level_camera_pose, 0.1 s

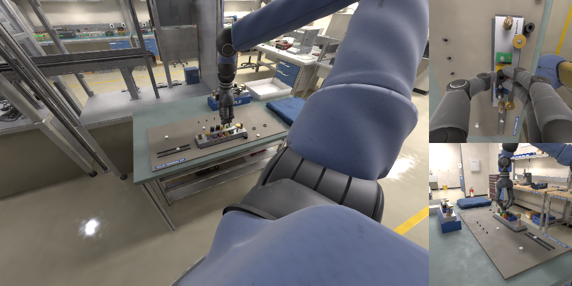R 51 464 658, 0 100 0, 37 0 -93, 9, tips 0 -18 176, 15 14 178, -15 14 178. Base. Head -48 44. Camera 585, 0 70 72, 100 0 0
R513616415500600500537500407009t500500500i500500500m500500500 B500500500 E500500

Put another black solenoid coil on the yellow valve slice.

R513617415500600500537500407000t500508497i500494498m500493497
